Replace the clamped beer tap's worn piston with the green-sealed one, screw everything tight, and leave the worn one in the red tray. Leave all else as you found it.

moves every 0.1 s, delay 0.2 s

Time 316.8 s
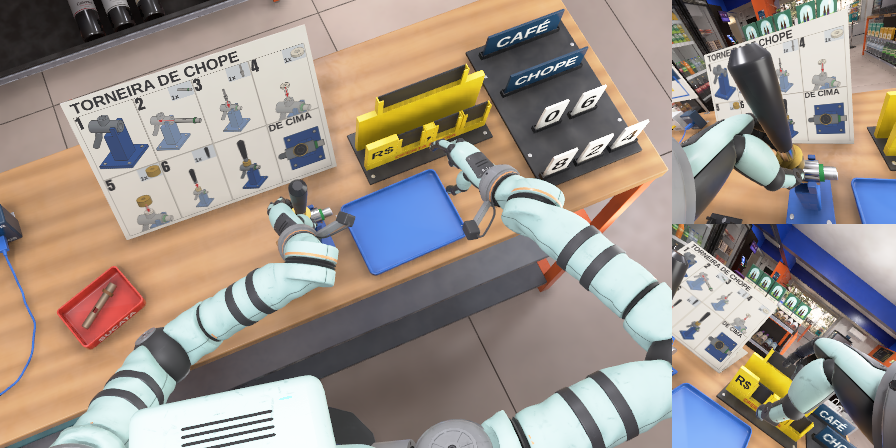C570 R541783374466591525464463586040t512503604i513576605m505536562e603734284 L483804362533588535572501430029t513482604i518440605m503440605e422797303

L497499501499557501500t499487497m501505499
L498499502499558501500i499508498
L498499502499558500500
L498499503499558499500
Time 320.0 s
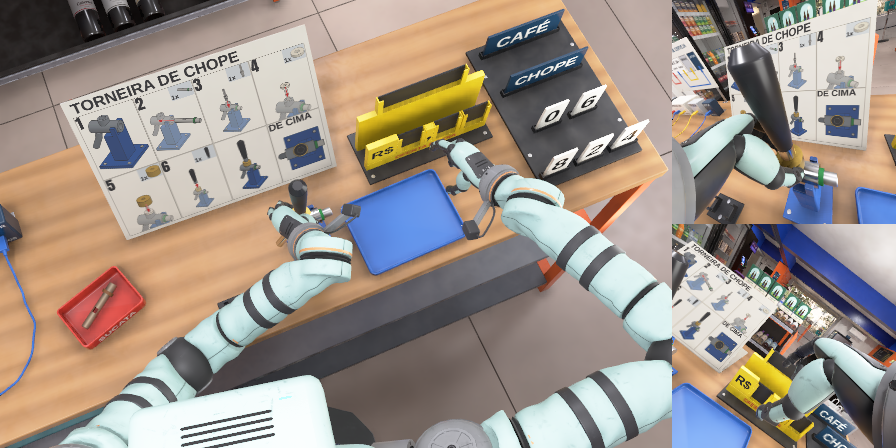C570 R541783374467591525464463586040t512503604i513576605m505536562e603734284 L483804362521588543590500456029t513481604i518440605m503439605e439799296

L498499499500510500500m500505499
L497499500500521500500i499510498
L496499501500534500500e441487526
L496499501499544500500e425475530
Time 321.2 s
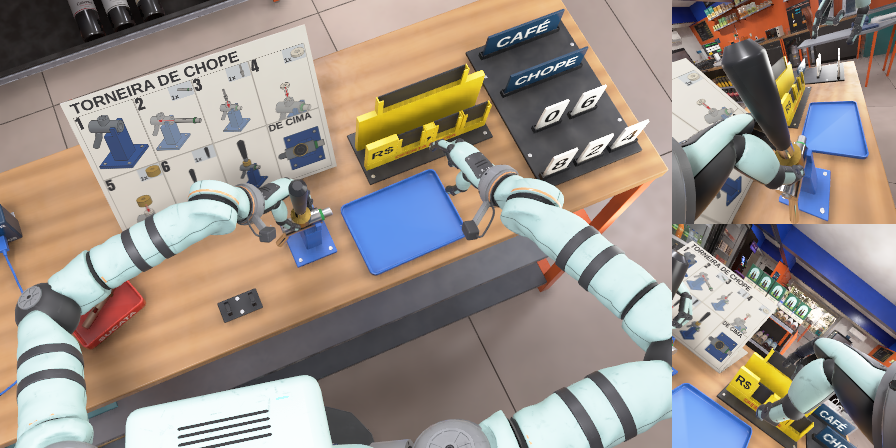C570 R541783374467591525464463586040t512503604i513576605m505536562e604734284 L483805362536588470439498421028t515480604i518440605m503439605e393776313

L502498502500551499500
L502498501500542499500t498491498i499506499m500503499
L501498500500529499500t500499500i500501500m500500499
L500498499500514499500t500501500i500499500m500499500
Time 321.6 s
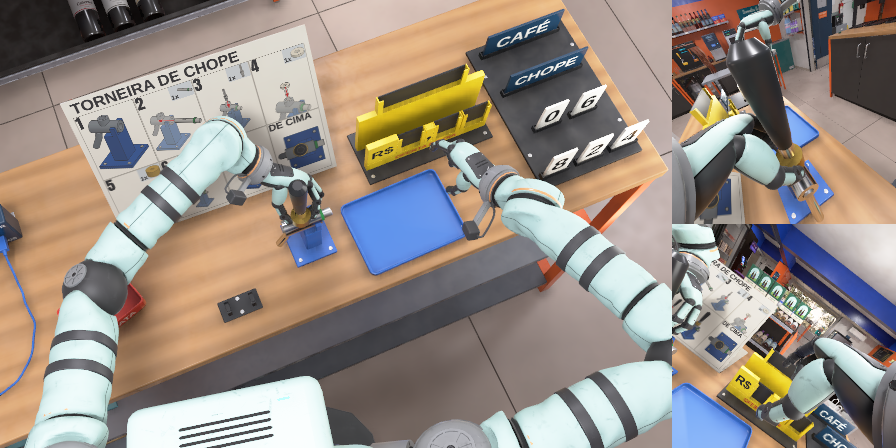C570 R541783374467591525464463586040t512503604i513576605m505536562e603734284 L483805362508588453402499482028t515481604i518440605m503440605e416768321

L499498499501498500500i500498500m500498500
L498498499501482501500t499501500i500498500m500497501
L496498498500467500500t499501500i500497500m500496500
L495498497500456499500t498504500i500496500m500496500
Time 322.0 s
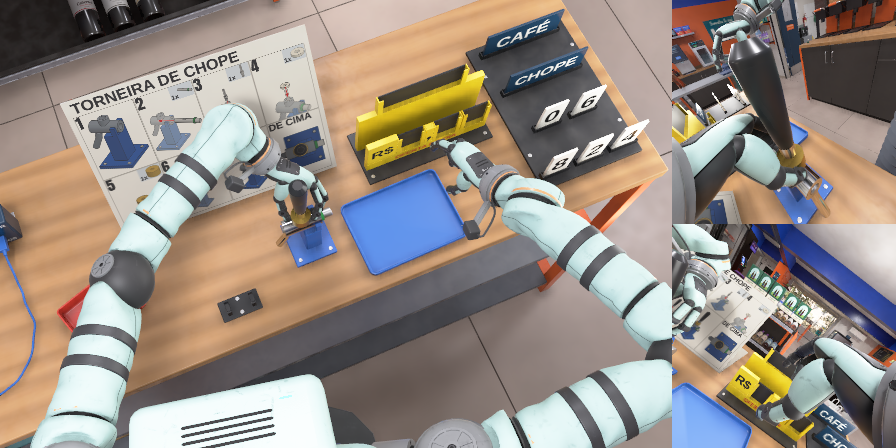C570 R542783374466591525464463586040t512503604i513576605m505536562e603734284 L483804363508588454402499482033t515484604i518438605m503438605e415768321

L496498495500448500500t498504500
L497499494500445500500t498503500e456506485
L498499494501446499500e475508488
L499499494501447499500e495514491
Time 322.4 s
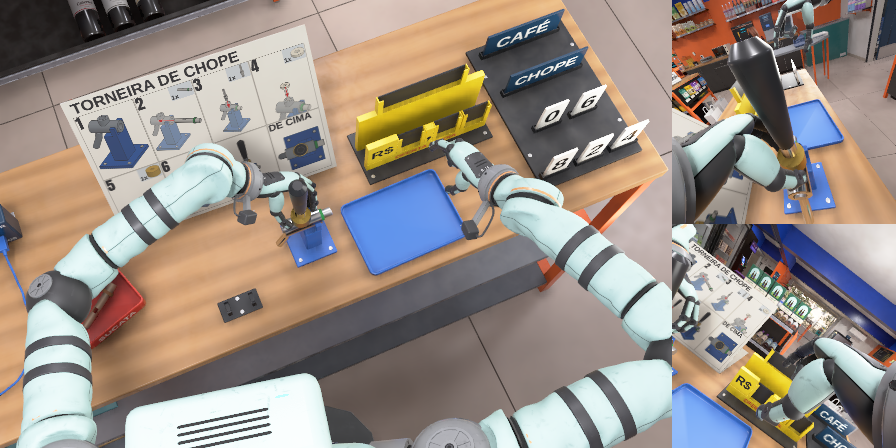C570 R541783374467591525464463586040t512503604i513576605m505536562e604734284 L482805362536589471441498420040t513487604i518434605m503434605e392774314

L500498496501445499500
L501498497501443499500
L501498497501442500500
L502498497501444501500e573540486
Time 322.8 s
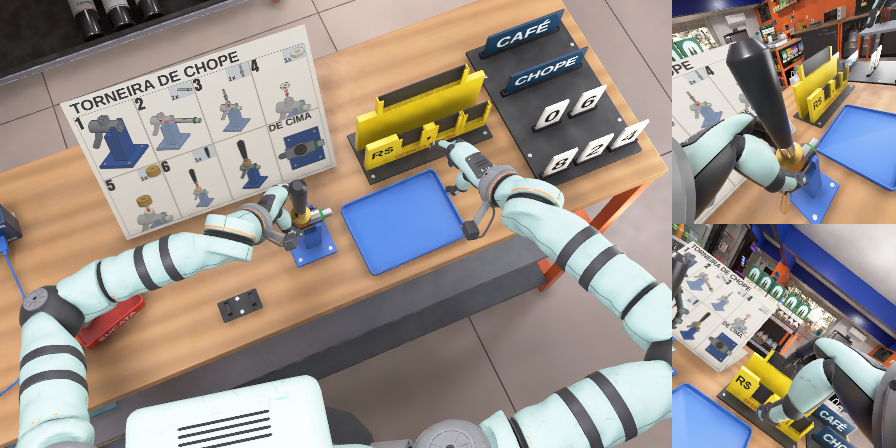C570 R541783374467591525464464586040t512503604i513576605m505536562e604734284 L483805362547588508519499402040t513487604i518434605m503434605e397781311

L503498497501449501500e584543472
L502499496500457502500t500495500i499505500m500504500
L501499496500469503500t500489500i499510500m500510500
L500500496500483502500t500497500i500502500m500501500e537508480
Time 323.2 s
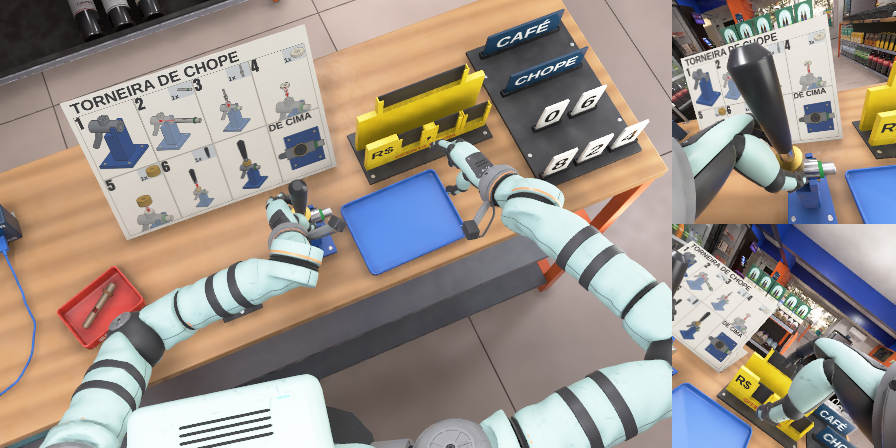C570 R542783374466591525464463586040t512503604i513576605m505536562e604734284 L483804362530587538581498441039t513487604i518435605m503435605e428797302

L498501498500500502500t500492499i500504499m500502500e504502497
L497501500500517502500t501488497i500507498m501502499
L496500501500532501500t501484496i499511497m501505498
L496499501499544500500
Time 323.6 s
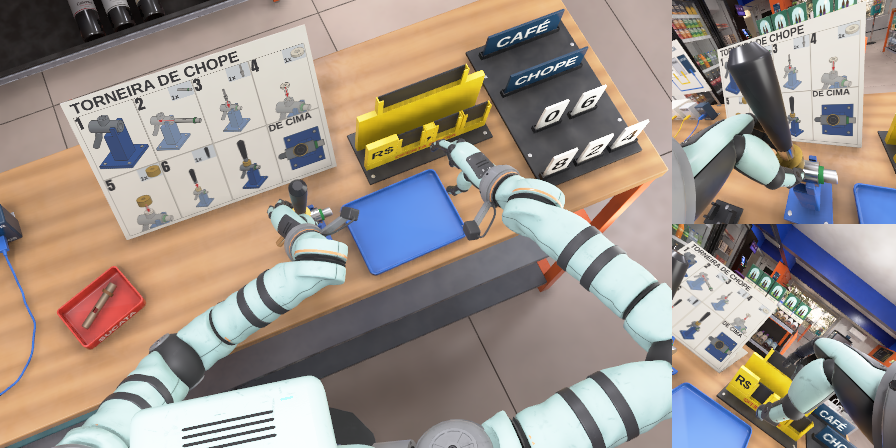C570 R542783374466591525464463586040t512503604i513576605m505536562e603734284 L483804362527588540583500443030t513482604i518439605m503439605e431798300

L496499502499552501500t500484496i500510498m500505499
L497500502499556501500
L498500502499558500500i500510498
L498500502499559500500
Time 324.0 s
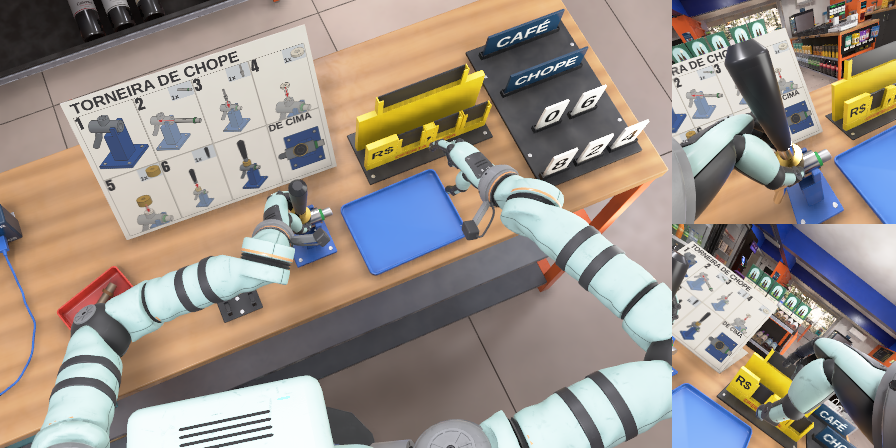C570 R541783374467591525464463586040t512503604i513576605m505536562e603734284 L483805362546588511523500403028t514481604i518440605m503440605e401787309

L499499503499558500500i499511498
L500499504499557499500
L500498504500556498500
L501498504500555498500
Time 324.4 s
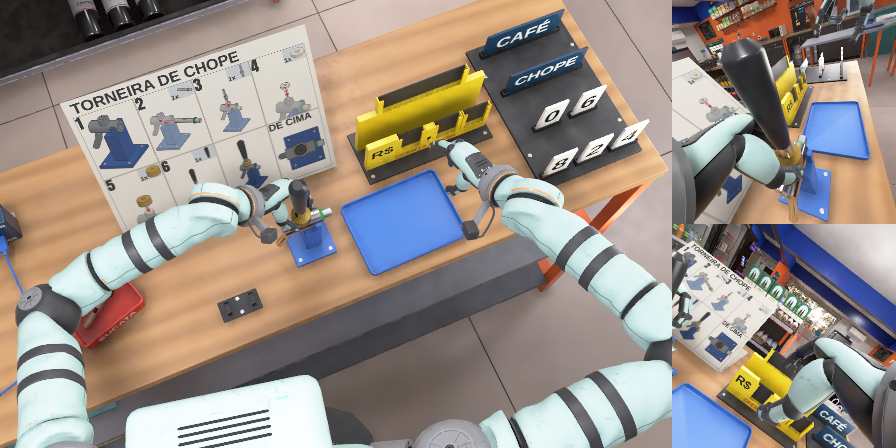C570 R541783374467591525464463586040t512503604i513576605m505536562e604734284 L483805362536589471441498419028t515480604i518440605m503439605e393775313

L502498503500552499500
L502498501500544499500t498491498i499507498m500503499
L502497500500531499500t499498500i500501500m500499500
L501497499500517499500t499500500i500499500
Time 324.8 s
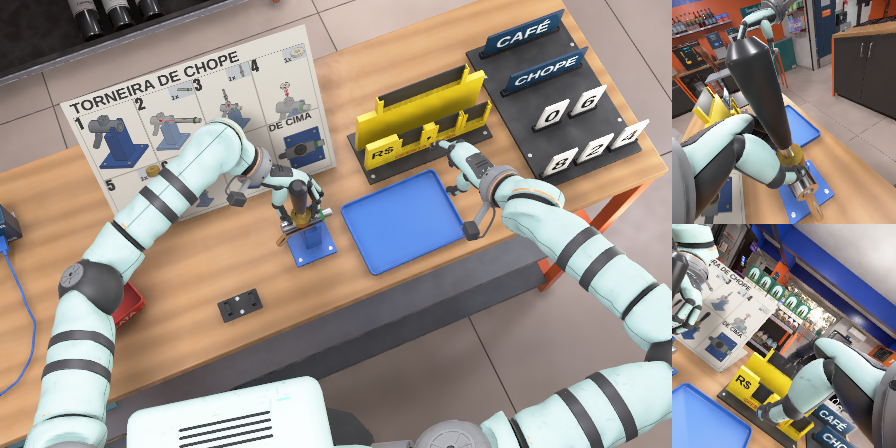C570 R542783374467591525464463586040t512503604i513576605m505536562e604734284 L483805363508588453402499481028t516480604i518440605m503440605e415768321

L499497498500502500500t499501500i500498500m500497500
L498497498500488500500t499501499i500498500m500497500
L497498497500475500500t499502499i500497500m500496500
L496498497500466500500t499504500i500496500m500496500
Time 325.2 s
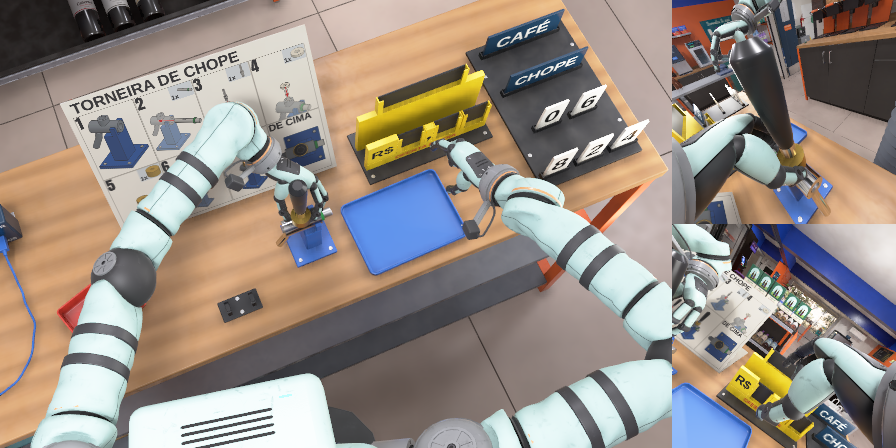C570 R542783374466591525464463586040t512503604i513576605m505536562e603734284 L483804363506588453401499486033t515483605i518438605m503438605e417766321

L496499497500460499500t498504500
L497499497500459499500e458512485
L498498496500461499500
L499498496501467499500t499499500i499501500
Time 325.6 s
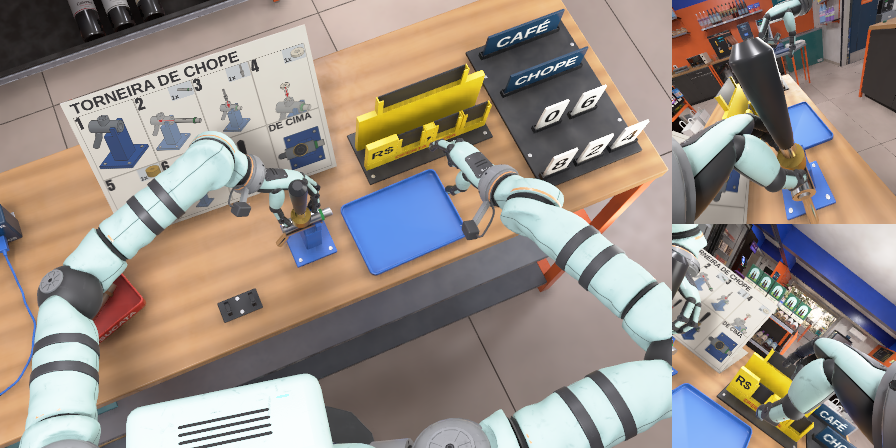C570 R541783374467591525464463586040t512503604i513576605m505536562e604734284 L482804363530588464424499435040t514487604i518434605m503434605e396773316

L499498497501477499500t499493500i499504500m501501500
L499498498500486499500t499498501i500503500m500503501
Lt500494499i500504499m500502500
Lt500502500i501500500m500502500
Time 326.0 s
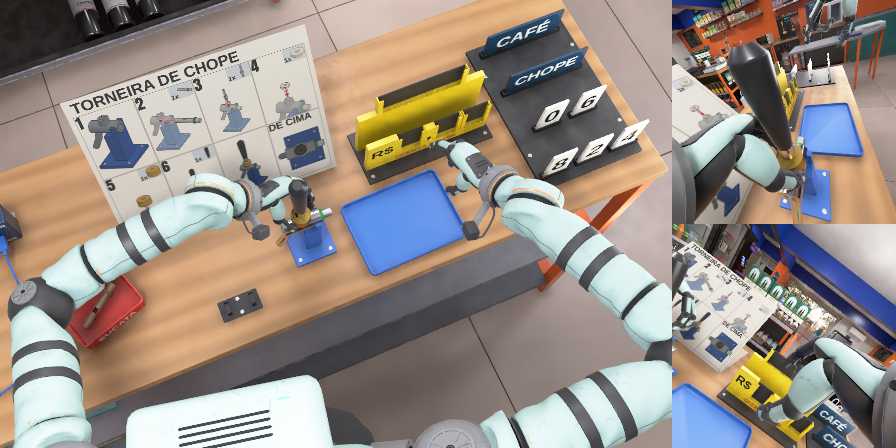C570 R541783374466591525464463586040t512503604i513576605m505536562e604734284 L483804362542588478453500412035t513483604i517436605m503434605e390773313

L498499500500500500500i500499500
hold
hold
L499499499500501500500t500499500i500502500m500501500
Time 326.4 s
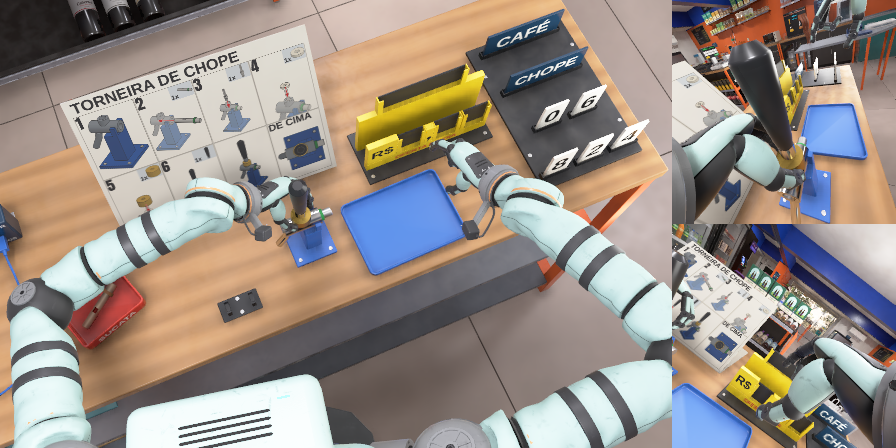C570 R541783374467591525464463586040t512503604i513576605m505536562e604734284 L483804362542588478454500411036t513485604i518437605m503436605e389774313

Lt500493500i500507500m500507500
L500498498500501500500t500488500i500512500m500512500
Lt500497500i500502500m500501500
Lt501485496i499508497m500502498
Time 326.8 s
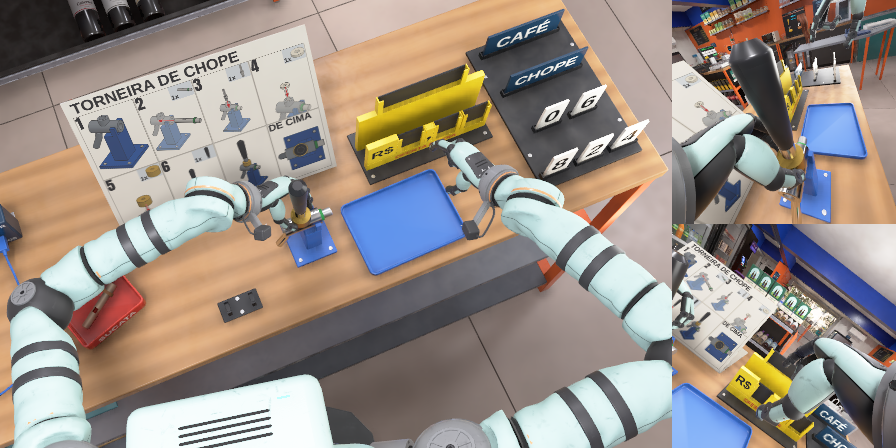C570 R541783374467591525464463586040t512503604i513576605m505536562e604734284 L483804362542588478453500412030t513483605i518440606m503440606e390773313

L499499498t503472490i499516494m501506496
Lt504467486i499521492m501509496
Lt503469487
L499498500500503500500t503467487i499523492m500512497
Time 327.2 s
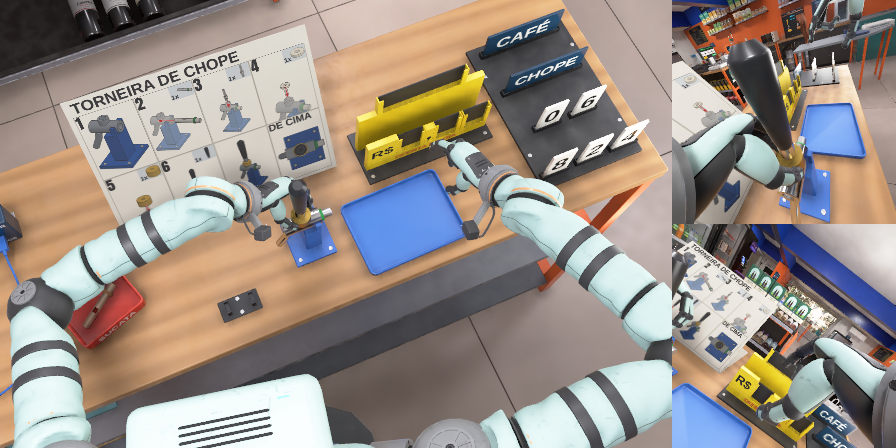C570 R541783374467591525464463586040t512503604i513576605m505536562e604734284 L483804362542588478453500412027t513480604i518440605m504440604e390774313

L499498500500508500500t503468487
L499498500500514500500
L499498500500518500500
L500498500500521500500
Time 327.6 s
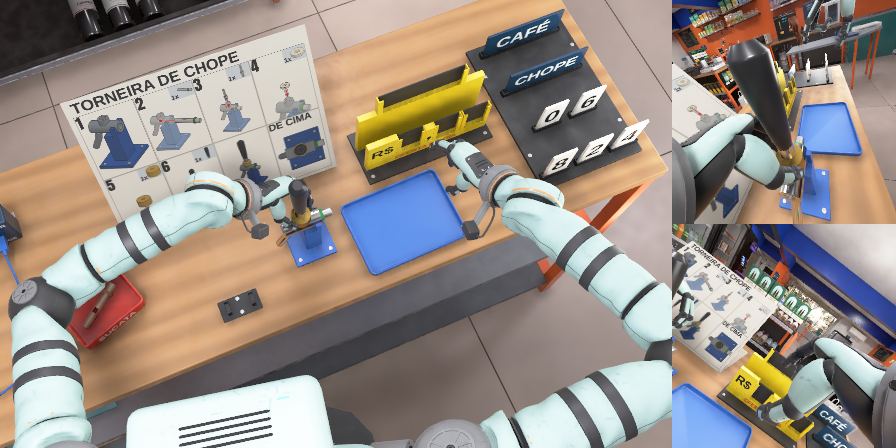C570 R541783374467591525464463586040t512503604i513576605m505536562e604734284 L483804362539588473443500418027t514480604i516441605m503441605e391773314

L500498500500523500500
L500498500500522499500
L500498500500520500500t500466486m501510497
L500498499500516500500
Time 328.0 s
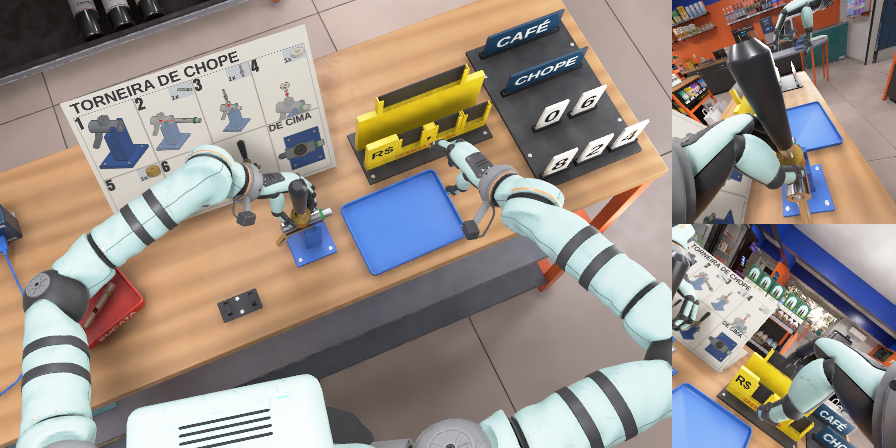C570 R541783374467591525464464586040t512503604i513576605m505536562e604734284 L483804362529588462420500440027t516481605i516441605m503442605e397772316

L499498498500510500500
L499498498500505500500
Lt499466486
hold
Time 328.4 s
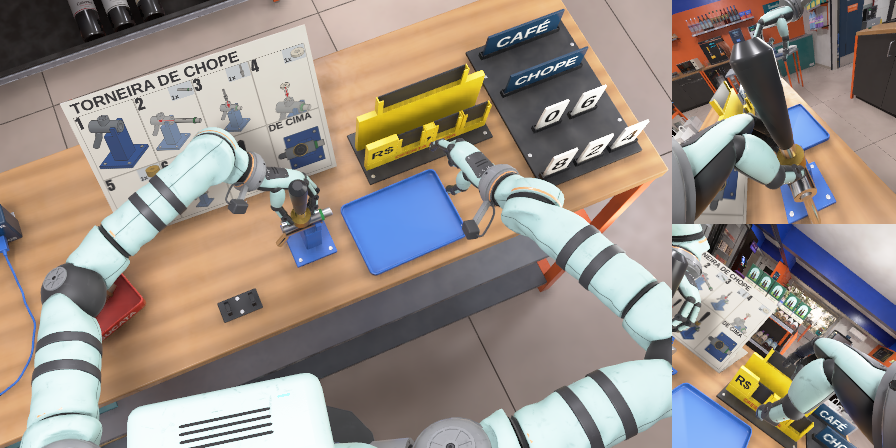C570 R541783375467591525464464586040t512503604i513576605m505536562e604734284 L483804363523588458411501454027t515481605i516441605m503442605e402771318

hold
L499498498500500500500
Lt499466486
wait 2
L499498498500500500500
hold
Lt499467486
hold
Lt499468487m501509497
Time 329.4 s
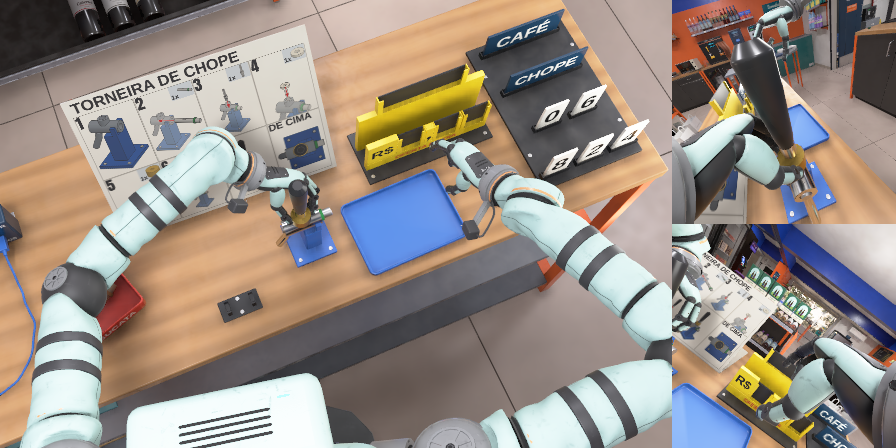C570 R541783374467591525464463586040t512503604i513576605m505536562e604734284 L483804363523588458412500453026t512480604i516441605m502442605e402771318

L499498498500503500500t499484496i501511498m501504499
L500498498500506500500t501500500i500500501m500499500
L500498497500509500500t501501500i500499500
L501499497500511500500t500502500i500499500m500498500
L500499498500511500500t500502500i500499499m500498500
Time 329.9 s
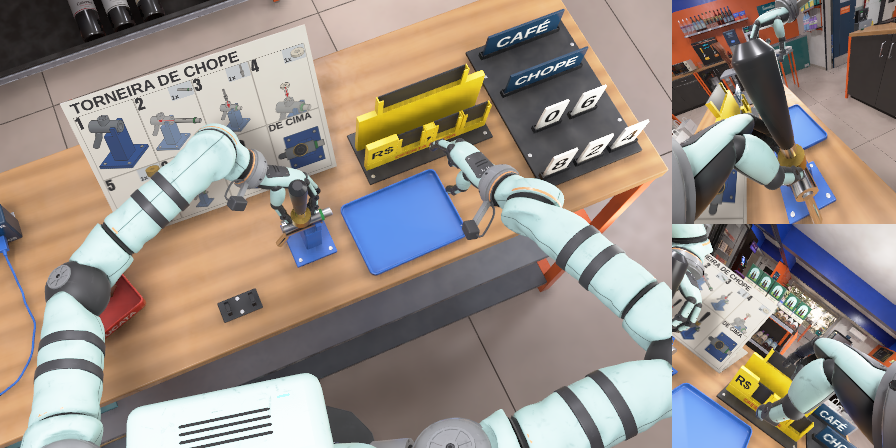C570 R541783374467591525464464586040t512503604i513576605m505536562e604734284 L483804363519588456408500460030t513482605i516439606m502440605e405770319

L500498499500510500500t500503500i500497500m500497500
L499498499501508500500t500509500i500490500m500491500
L499499499501506500500t500504500i501494500m501493500
L499499498500500500500t500504500i501495500
